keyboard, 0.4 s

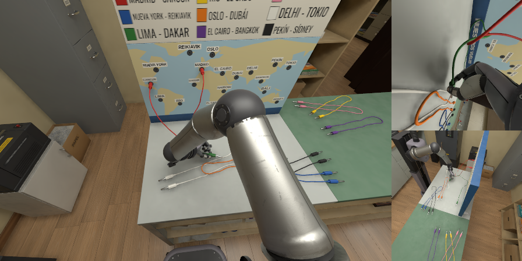R 59 562 357, 70 70 -13, 18 0 98, 4, tips 13 28 104, 14 51 105, 5 38 53, -8 35 48. Base. Head -6 49. Camera 590, 0 75 66, 100 0 0

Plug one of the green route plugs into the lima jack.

> a39 r50 s17 q18 l4 x4 thumb 0 -3 1 index -1 4 2
